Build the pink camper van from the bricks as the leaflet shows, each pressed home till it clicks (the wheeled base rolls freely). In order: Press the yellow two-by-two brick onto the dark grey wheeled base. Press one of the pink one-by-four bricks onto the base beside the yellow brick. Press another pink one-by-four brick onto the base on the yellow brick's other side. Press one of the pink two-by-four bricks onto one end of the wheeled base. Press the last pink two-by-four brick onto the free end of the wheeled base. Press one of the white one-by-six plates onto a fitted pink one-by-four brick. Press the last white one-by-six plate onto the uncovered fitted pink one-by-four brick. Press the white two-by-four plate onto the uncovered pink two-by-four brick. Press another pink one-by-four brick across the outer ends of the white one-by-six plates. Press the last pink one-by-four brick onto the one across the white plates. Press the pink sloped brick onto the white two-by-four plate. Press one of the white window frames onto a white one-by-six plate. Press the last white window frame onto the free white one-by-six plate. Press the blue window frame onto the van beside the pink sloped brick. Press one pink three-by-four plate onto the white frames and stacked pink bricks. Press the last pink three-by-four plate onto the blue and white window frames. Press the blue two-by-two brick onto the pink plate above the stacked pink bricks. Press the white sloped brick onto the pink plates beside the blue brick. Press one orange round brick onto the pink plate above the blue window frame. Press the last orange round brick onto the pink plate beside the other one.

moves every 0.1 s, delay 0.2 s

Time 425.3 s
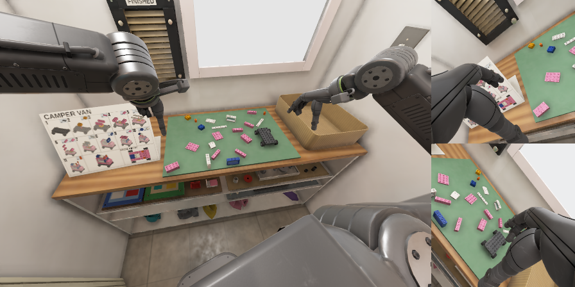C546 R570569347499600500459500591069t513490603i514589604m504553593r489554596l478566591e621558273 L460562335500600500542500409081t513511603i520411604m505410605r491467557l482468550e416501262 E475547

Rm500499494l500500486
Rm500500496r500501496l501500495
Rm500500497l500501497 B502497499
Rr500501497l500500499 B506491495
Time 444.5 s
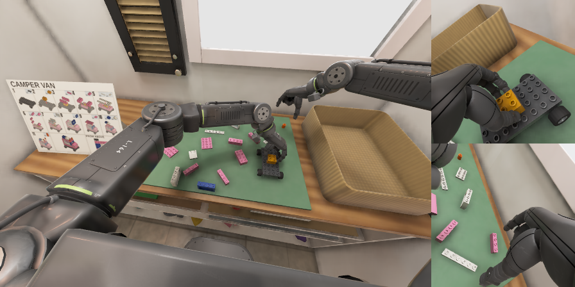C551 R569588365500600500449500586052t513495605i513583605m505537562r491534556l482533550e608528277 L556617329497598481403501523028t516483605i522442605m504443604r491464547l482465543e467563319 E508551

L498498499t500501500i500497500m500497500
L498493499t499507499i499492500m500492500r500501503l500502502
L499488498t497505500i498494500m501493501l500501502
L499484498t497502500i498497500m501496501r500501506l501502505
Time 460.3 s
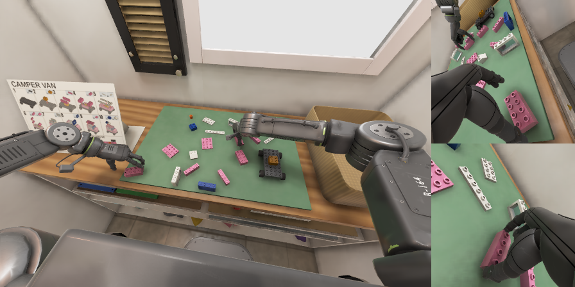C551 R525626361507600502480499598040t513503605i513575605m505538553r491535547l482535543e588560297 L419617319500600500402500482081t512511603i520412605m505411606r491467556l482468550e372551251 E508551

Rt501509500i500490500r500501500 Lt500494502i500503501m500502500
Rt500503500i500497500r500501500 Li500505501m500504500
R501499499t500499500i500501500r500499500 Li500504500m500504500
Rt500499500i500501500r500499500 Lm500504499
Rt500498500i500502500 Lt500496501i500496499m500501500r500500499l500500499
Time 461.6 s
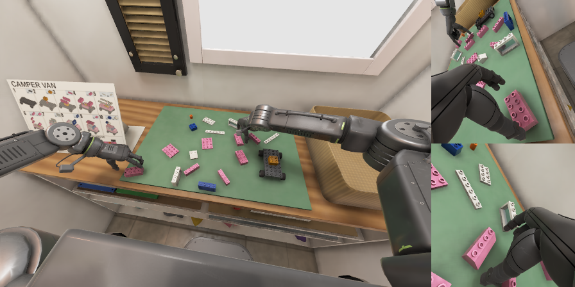C551 R532618362505600502467500595051t512496604i512583605m505536559r491534551l482534546e596555293 L419617319500600500402500482073t513503605i520415605m505418605r492466555l482467550e372551251 E508551

R528505503499486503500m500500501e510501492 Lr500500501l500500501
R516506501500491502500r500500502e504502497
Rl501500501e502501498
hold
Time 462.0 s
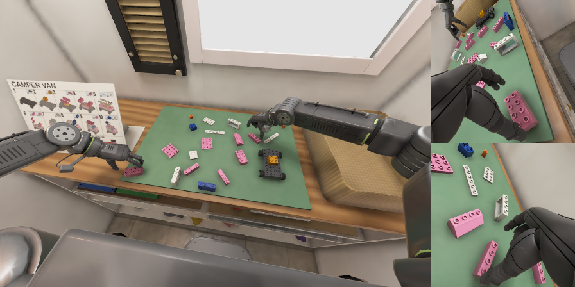C551 R545616363500600501446500584052t512496605i512583605m505536562r491534554l481534549e604554287 L418617320500600500402500482074t513503605i520417605m505417605r491466555l482467550e372551251 E508551

R501500499500500500500r500500501
Rl500499501
hold
R500503499
R499511499499501499500
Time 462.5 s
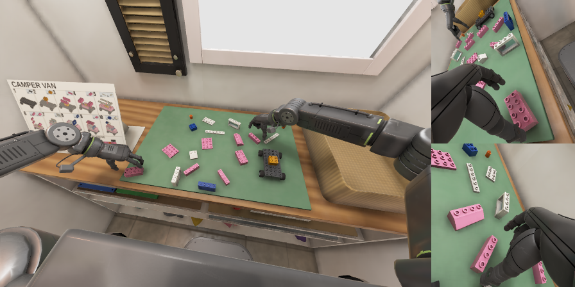C551 R547617363500600501443499582051t512496605i512583605m505536562r491534555l482533550e604554287 L418617319500600500402500482074t513504604i520417605m505417605r492466556l482467550e372551251 E508551

R499517499
R500520499
R500518499500501500500t500505500i500495500
R501514499t500505501i500495501l501500499
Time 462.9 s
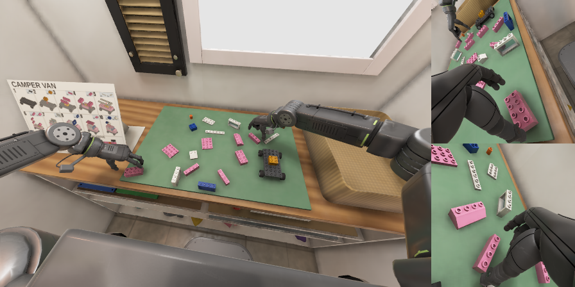C551 R547620363500600500444500583051t512496605i512583605m505536562r491534556l482533550e603555287 L419617319500600500402500482074t513504604i520417605m505417605r492466556l482467550e372551251 E508551

R501509498t500501500i500499500
Rt500503500i500496500
Ri500497499
Ri500497500
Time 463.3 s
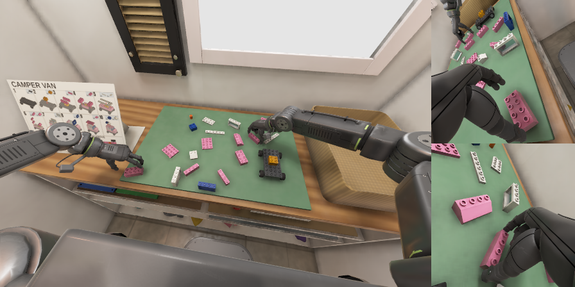C551 R546626363500600500444501583046t512500605i512579606m505536562r491534556l482533550e603558288 L419617319500600500402500482074t513504604i520417605m505417605r492466556l482467550e372551251 E508551

Rt500503500i500496500
Ri500495500
Rt501500500i500499500
Rt500505500i500495500m500500499r500500499
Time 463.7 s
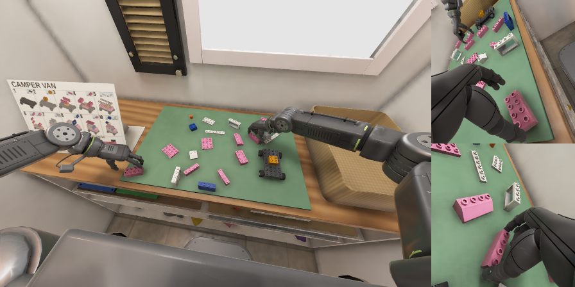C551 R546626363501600500444501583042t512502605i513576605m505536562r491534556l483533550e603558288 L418617319500600500402500482074t513504604i520417605m505417605r492466556l482467550e372551251 E508551

Rt501511500i501491500m500500497r500500497l500500498
Rt500512500i501488500
R500494499t500513500i501487500m500500497
R500486499t500513500m500500497r500500498l501500498
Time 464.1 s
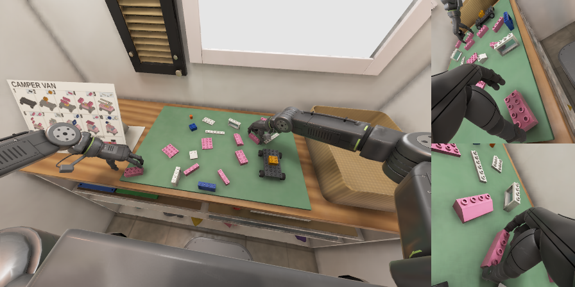C551 R546626363501600500444501583040t513502605i512575605m505536561r492534554l482533549e603558288 L419617319500600500402500482074t513504604i520417605m505417605r492466556l482467550e372551251 E508551

R501475495500502500500r500500498
R501465488500507500500m500500497r500500498l501500498
R502462473500515500500
R503466457500525500500m500500498r500500498l500500498e523479479
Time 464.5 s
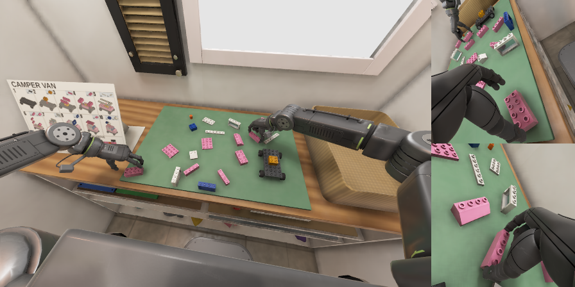C551 R546622363501600500445501583040t513503605i513574605m505536557r492534552l483533547e603556287 L419617319500600500402500482074t513504604i520417605m505417605r492466556l482467550e372551251 E508551

R504474445500533500500m500500498r500500498e524486476
R505484440501538500500e519492479
R505493441501537500500
R504503447501534501500m500501499r500501499l500501499
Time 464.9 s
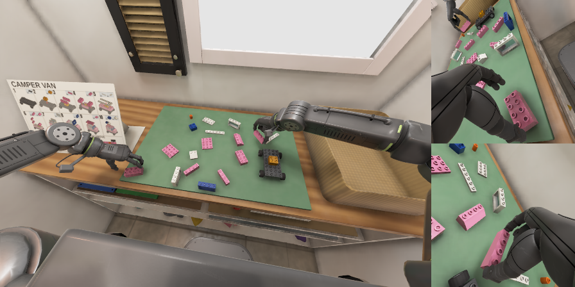C551 R547611351501600499467501594040t512503605i513574605m505537555r492533550l482533545e611550280 L418617319500600500402500482074t513504604i520417605m505417605r492466556l482467550e372551251 E508551

R504511457500527501500e501501499
R503517471500518500500e497498504
R502516483499510500500e495496506
R501511491499505500500r500501499l500501499
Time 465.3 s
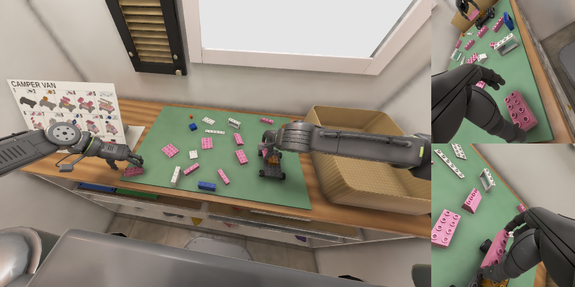C551 R548610333500600500507500600040t512503605i513574605m505537553r492534548l482534544e614550276 L419617320500600500402500482074t513504604i520417605m505417605r492466556l482467550e372551252 E508551

hold
hold
hold
Rr499501499
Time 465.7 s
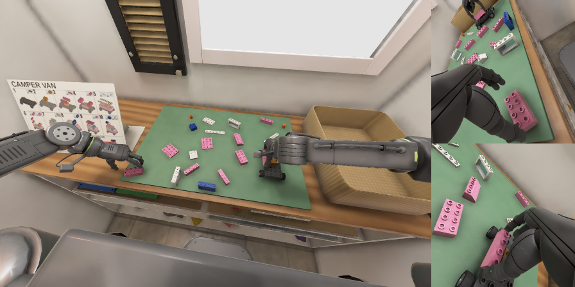C551 R549615329500600500516500599040t512503605i513574605m505537553r492535548l482535543e613550277 L419617320500600500402500482074t513504604i520417605m505417605r492466556l482467550e372551252 E508551

hold
R504501500500500498500
R507503500
R508504500500501498500
R506504499
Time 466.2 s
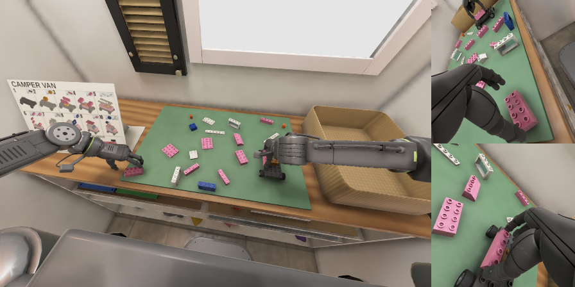C551 R549615329501600500516500599040t512503605i513574605m505537553r491536547l482535543e613550277 L419617320500600500402500482074t513504604i520417605m505417605r492466556l482467550e372551252 E508551

R504504498
R502504498
R501504499
R501504499
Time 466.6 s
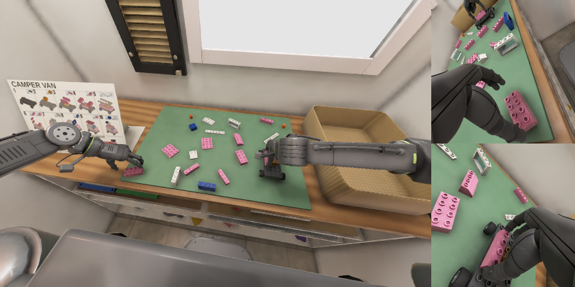C551 R551617329502600500517500599040t513503605i513574605m505537553r491536547l482535543e614550277 L419617320500600500402500482074t513504604i520417605m505417605r492466556l482467550e372551252 E508551

hold
hold
hold
hold
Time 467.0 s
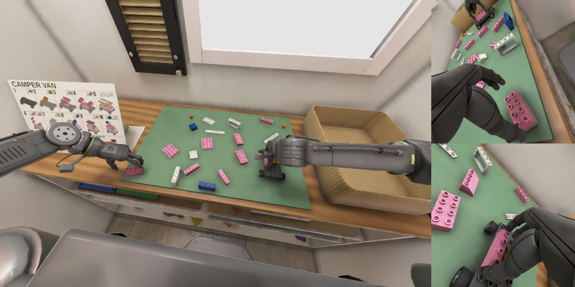C551 R551617329502600500517500599040t512503605i513574605m505537553r491536547l482535543e614551277 L419617320500600500402500482074t513504604i520417605m505417605r492466556l482467550e372551252 E508551

R501500499
R501498499
R500498499500500499500
R500499499
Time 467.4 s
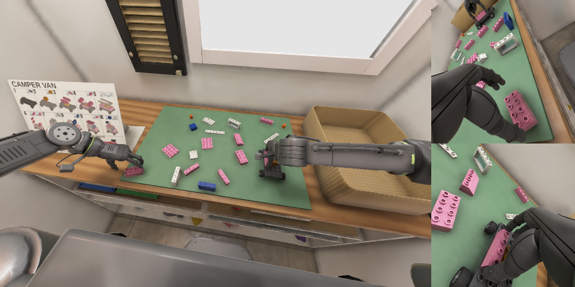C551 R551617329502600499517500599040t513503605i513574605m505537553r491536547l482535543e614551277 L419617320500600500402500482074t513504604i520417605m505417605r492466556l482467550e372551252 E508551

R500500498
R500501498
R501502498
R501503499
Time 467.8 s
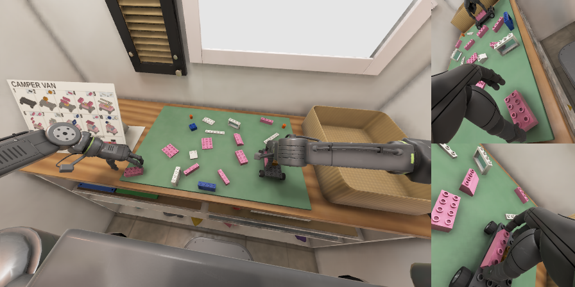C551 R551617329503600499517500599040t513503605i513574605m505537553r491536547l482535543e613551277 L419617320500600500402500482074t513504604i520417605m505417605r492466556l482467550e372551252 E508551

hold
hold
Rt502513500i500487500
hold
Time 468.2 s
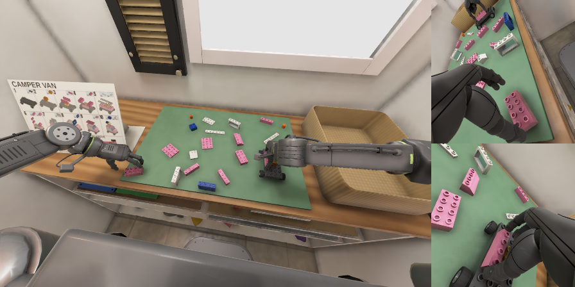C551 R551617329503600499517500599040t512503605i513574605m505537553r491536547l482535543e613551277 L419617320500600500402500482074t513504604i520417605m505417605r492466556l482467550e372551252 E508551

hold
hold
Rt502518499i501482499r500500501l500500501
R501503499t503533495i503467494m500500501
R501507499t505548486i506453485
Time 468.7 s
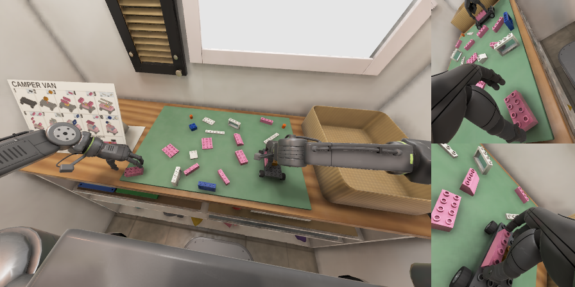C551 R551617329503600499517500599040t512503605i512575605m505537553r491536547l482535543e613551277 L419617320500600500402500482074t513504604i520417605m505417605r492466556l482467550e372551252 E508551

R501511499i506453484
R501514499t505548485i506452483m500500499
R502516499t505546485i507451484r500501499
R502516499i506449485l500500499
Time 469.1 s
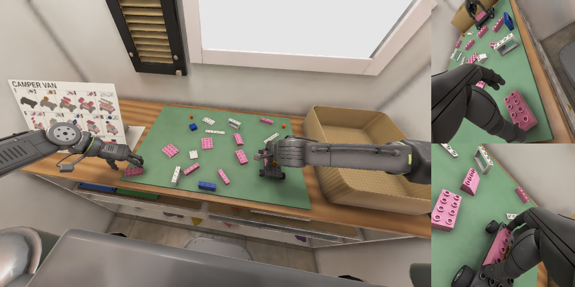C551 R551618329503600500517500599037t512507604i512577604m505538554r491536548l481535543e613551278 L419617320500600501402500482074t513504604i520417605m505417605r492466556l482467550e372551252 E508551

hold
hold
hold
hold
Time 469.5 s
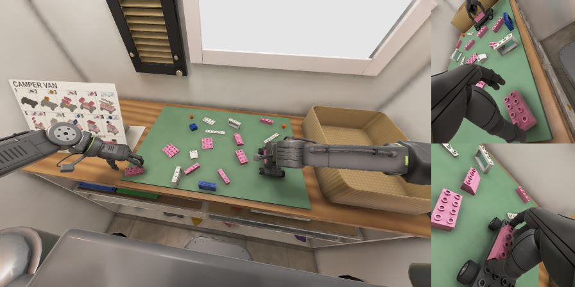C550 R551619330503600500517499599034t511514603i511584602m505537553r491536547l481535543e614552279 L419617320500600501402500482074t513504604i520417605m505417605r492466556l482467550e373551253 E508551

Rt505537488i506443488
hold
hold
hold
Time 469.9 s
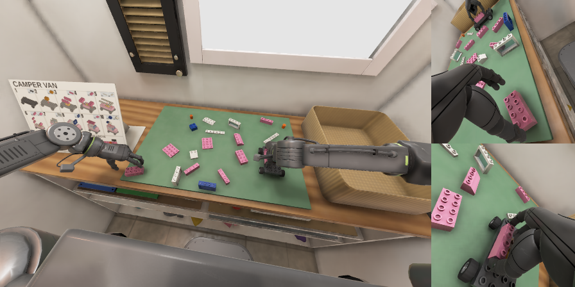C550 R551619330503600500517499599032t511517603i512586601m505537553r491536547l481535542e613552278 L419617320500600501402500482074t513504604i520417605m505417605r492466556l482467550e373551253 E508551

hold
hold
hold
hold
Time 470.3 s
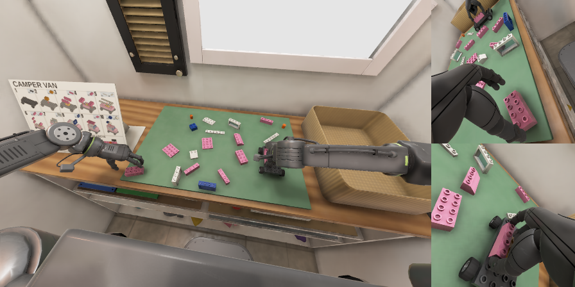C550 R551619330503600500517499599031t512518603i512588601m505537553r491537547l481535542e613552278 L419617320500600501402500482074t513504604i520417605m505417605r492466556l482467550e373551253 E508551

hold
hold
hold
hold
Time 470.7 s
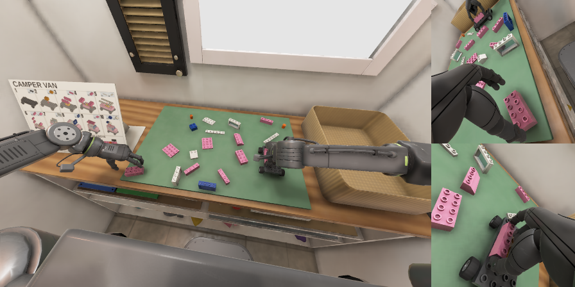C550 R551619330503600500517499599031t512519603i512588600m505537553r491537547l481535542e613553278 L419617320500600501402500482074t513504604i520417605m505417605r492466556l482467550e373551253 E508551

hold
R502509498
R502507498t503525493i504446494
R501506499t503516497i503454499
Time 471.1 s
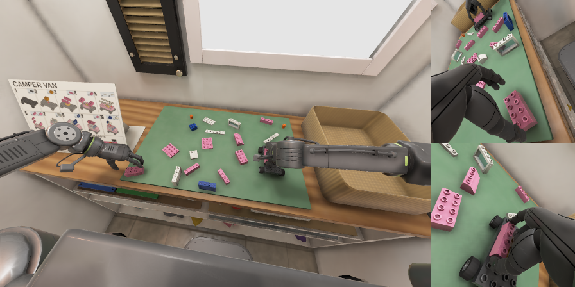C550 R551619330503600501517499599031t512519603i512589600m505537553r491537547l481535542e613553278 L419617320500600501402500482074t513504604i520417605m505417605r492466556l482467550e373551253 E508551

R502505499t502512499i503459501
Rt503510499i505464502e498498502
R502506498t502510499i503478501
R502505498t500509499i500498500
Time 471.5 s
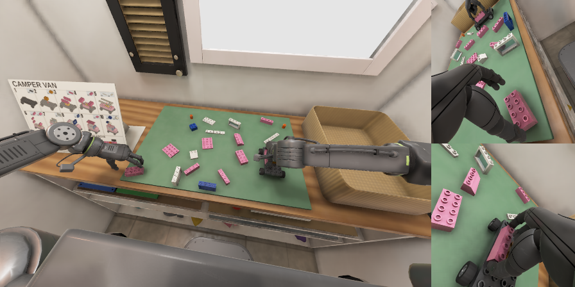C551 R551619329503600500517499599036t511510604i511580603m505537553r491537547l481535542e614552278 L419617320500600500402500482074t513504604i520417605m505417605r492466556l482467550e373551252 E508551

R501502499t499507500i499507498
R501500499t499506500i499508498
R502499499t499502500i499505499
R502497498t499500500i499503499
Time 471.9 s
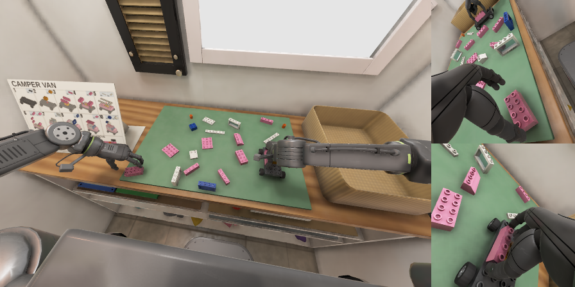C551 R551619329503600499517500599038t512510604i511583602m505537553r491537547l481535542e613551278 L419617320500600500402500482074t513504604i520417605m505417605r492466556l482467550e372551252 E508551

R501496498t500493500i500504500m500500501r500499501l500500501
R500495499t500485501i501504501m500499505r500500503
R500495499t501485501i502500503m500500505r500499504l500499503e499493502
R501496499t501489500i502496503m500500505r500497504l501498505e498492501
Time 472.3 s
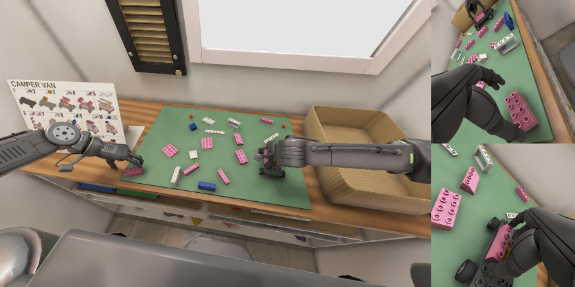C551 R551618329503600499517500599043t511508604i510589602m505537553r491536547l481535543e613550277 L418617320500600500402500482074t513504604i520417605m505417605r492466556l482467550e372551251 E508551

Rm500500505r500498505
R501499499i501497501r500500503l501500502
Rt501499500m500500503r500501503l501500501
Rr500500502l500500501
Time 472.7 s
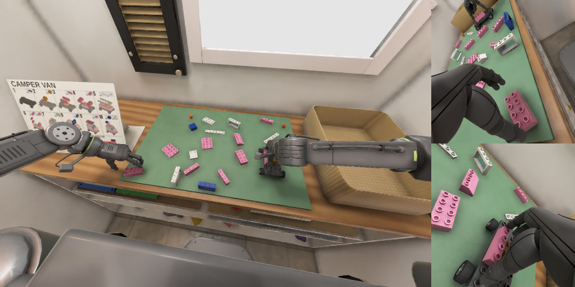C551 R551616329503600499517500599055t512494605i512587604m505537560r491534553l482533548e613548278 L419617320500600500402500482074t513504604i520417605m505417605r492466556l482467550e372550251 E508551

hold
R501498499l500500501
R500493499l501500501
R500489499
R501487499e500491499
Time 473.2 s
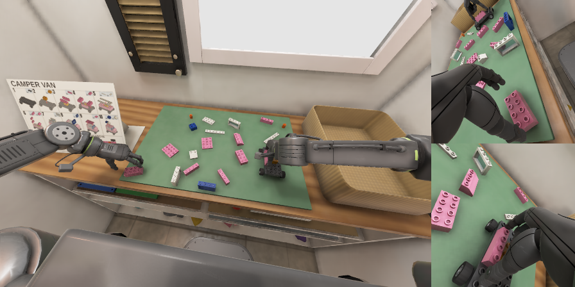C551 R551616329503600499517500599055t513494605i513586605m505537562r491534555l482533549e613548278 L419616320500600500402500482074t513504604i520417605m505417605r492466556l482467550e372551251 E508551

R501490499t500505500i500492501e499490500
R501494499t500511500i500487501
R500497500t500511500i500487500
Rt500510500i500490500
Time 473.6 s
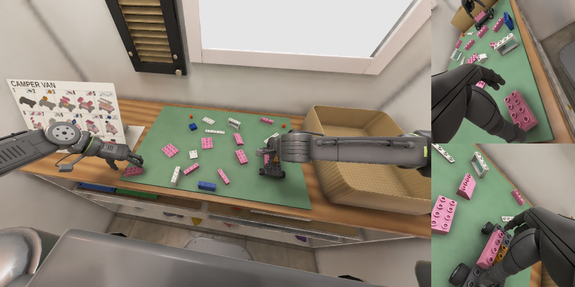C551 R551612329503600499517500599050t513496605i513581606m505537562r491534555l482533550e613545277 L419617320500600500402500482074t513504604i520417605m505417605r492466556l482467550e372551251 E508551

Rt500510500i500490500
R501500500t500510500i500495500
R501500501t500502500i500496500
Rt500502500i500497500
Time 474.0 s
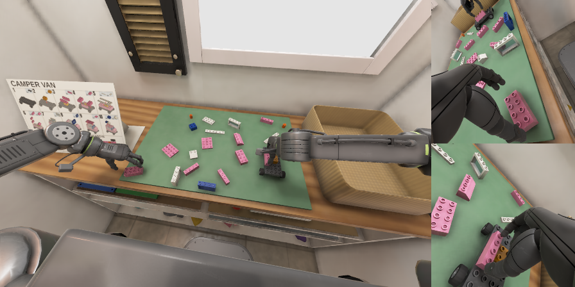C551 R551612329503600499517500599030t513510605i513567606m505537562r491534555l482533550e613544277 L419616320500600500402500482074t513504604i520417605m505417605r492466556l482467550e372551251 E508551

Rt500498500i500499500
R501499500t500511498i501488498m500500499r500500499
R501499500t500502500i500499500m500499500r500499500
R501499501t500510498i500491498r500500499
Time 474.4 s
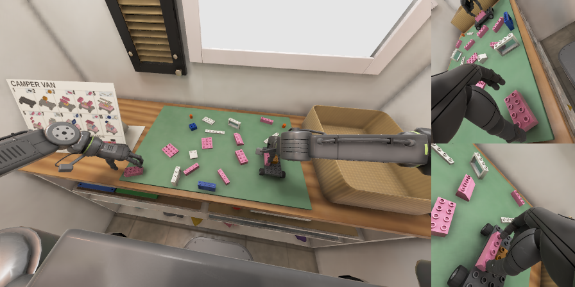C551 R551612329503600499517500599026t513512605i513564606m505537562r491534555l482533550e613544277 L419616320500600500402500482074t513504604i520417605m505417605r492466556l482467550e372551251 E508551

R500500501500499499500t500497500i499505500m500500501r500500501
hold
Ri500506501
hold
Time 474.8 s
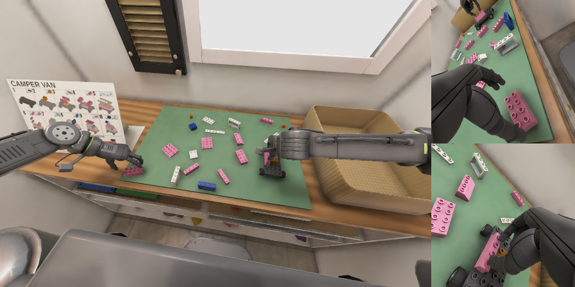C551 R551612330504600499516500599017t513518604i513559604m505536562r492534555l482533550e613544278 L418616320500600500402500482074t513504604i520417605m505417605r492466556l482467550e372551251 E508551

hold
R501500499501500501500
R501501499
R501507499
R501513499
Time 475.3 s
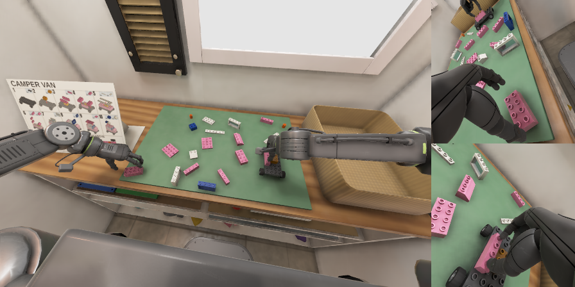C551 R551612330504600500516500599023t513515604i513564605m505537563r492534556l482533550e613544278 L419616320500600500402500482074t513504604i520417605m505417605r492466556l482467550e372551251 E508551

R501515500
R501517499
Rt500500501
hold
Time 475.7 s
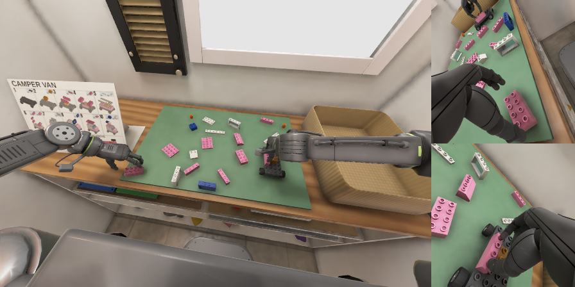C551 R551614331503600501516499599023t512515604i513564605m505537563r492534556l482533550e613546279 L419617320500600501402500482074t513504604i520417605m505417605r492466556l482467550e372551252 E508551

R502510499t501501501i501498500
R503505499t502508499i502490499m500500498r500500498l500500499
R503502499t502516497i502483497m500500497l500500498
R502499499t502521495i503478495r500500497
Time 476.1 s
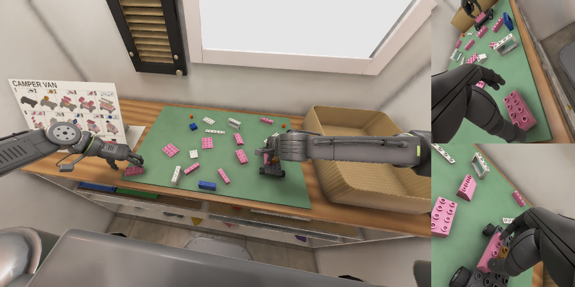C550 R551614331503600500516499599022t512516604i512565605m505537563r492534556l482533550e613546279 L419617320500600501402500482074t513504604i520417605m505417605r492466556l482467550e373551253 E508551

R501494499t501512497i501487497m500500497l501500498
R500489498t499488503i498511503m500500502r500500502l500500502e501490499
R500490498t499482504i498518504m500500502r500500502l500500501e501492499
Re500495500
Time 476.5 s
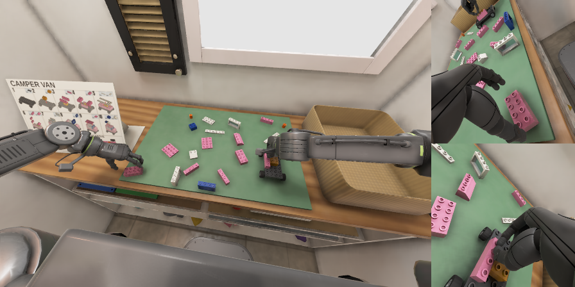C551 R551613330503600500516500599000t514533600i515546601m505537559r492534553l483533547e613546277 L418616320500600500402500482074t513504604i520417605m505417605r492466556l482467550e372551251 E508551

R501498499m500500501l500500501
Rm500500501
hold
hold
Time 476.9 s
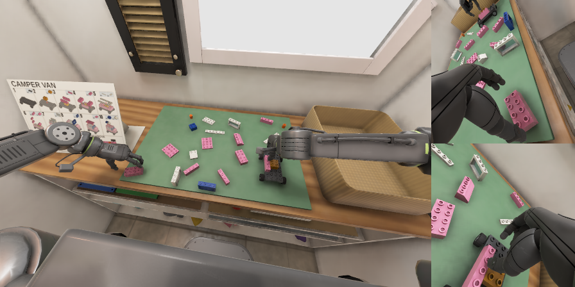C551 R551611330503600500516500599022t513516604i513564605m505536562r492534555l482533549e613544277 L419617320500600500402500482074t513504604i520417605m505417605r492466556l482467550e372551251 E508551

R503496509500494498500t500495500i500505500
R506493521500488496500t500490500i500510500
R509494536500479494500t500485500i500515500
R512496547500472492500t500484500i500515500
R514499556501466490500t500489500e490490510
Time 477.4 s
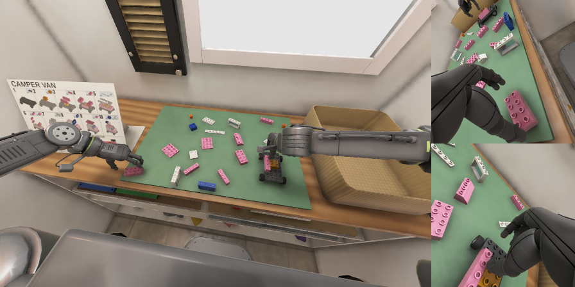C551 R552610333505600500510500599029t513511604i513568605m505536562r492534555l482533550e613543277 L419617320500600500402500482074t513504604i520417605m505417605r492466556l482467550e372551252 E508551

R516501561503463489500
R517503563505461489500
R518504564506461489500
R517505563507462490500
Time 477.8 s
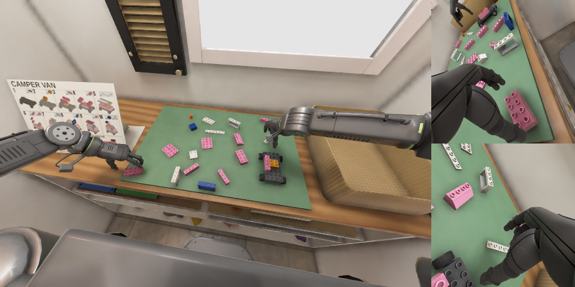C551 R557610351515599503474501597052t513496604i513583605m505536562r492534555l482533550e610540280 L418617320500600500402500482074t513504604i520417605m505417605r492466556l482467550e372551251 E508551

R517505561509464491500
R516505558510466493500
R516507554510468494500
R513511544508473496500
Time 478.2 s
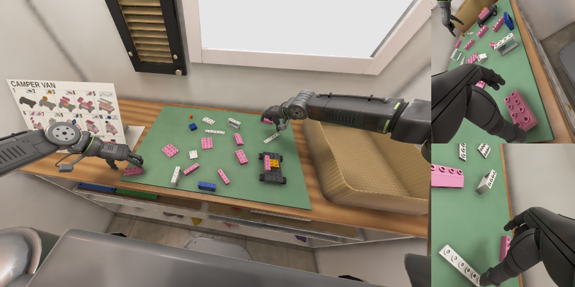C551 R562612373523596518435502576052t513495604i513583605m505536562r492534555l482533550e603542288 L419617319500600500402500482074t513504604i520417605m505417605r492466556l482467550e372551251 E508551

R510514532507479497500
R506512519505487499500
hold
hold
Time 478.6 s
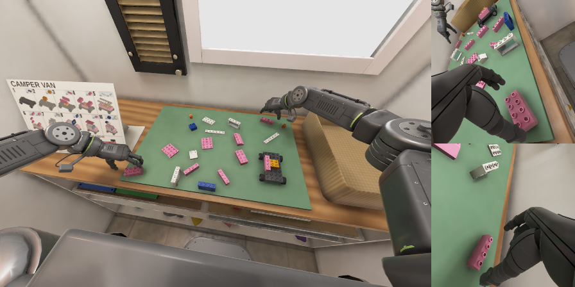C551 R567614390520592533414500550052t513495604i513583605m505536562r492534555l482533550e593557294 L418617319500600500402500482074t513504604i520417605m505417605r492466556l482467550e372551251 E508551

hold
hold
R501508499
R500516499
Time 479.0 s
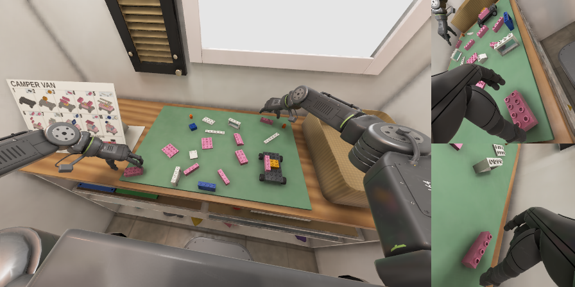C551 R568616392518591537411499545052t513495604i513583605m505536562r492534555l482533550e590560296 L418617319500600500402500482074t513504604i520417605m505417605r492466556l482467550e372551251 E508551

R500521499500501500500
R500520498t500503500i500497500
R501515498i500497501
R501511498t500508501i500493501m500500499r500500499l500500499
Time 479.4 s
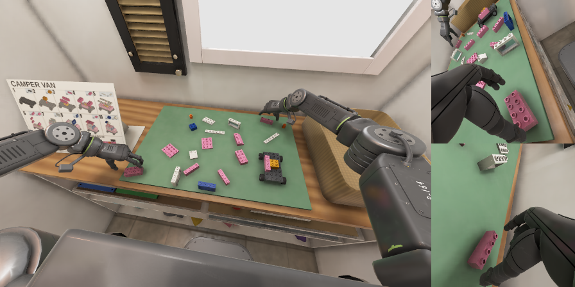C551 R568621392518591537411499546052t513495604i513583605m505536562r492534555l482533550e589563296 L418617319500600500402500482074t513504604i520417605m505417605r492466556l482467550e372551251 E508551

R501506499t500504500i500496500m500500501r500500501l501500500
Rt500504500i500498499m500500501
Rt500502499i500499499m500500501r500500501l500500501
Rt500499500i500497500
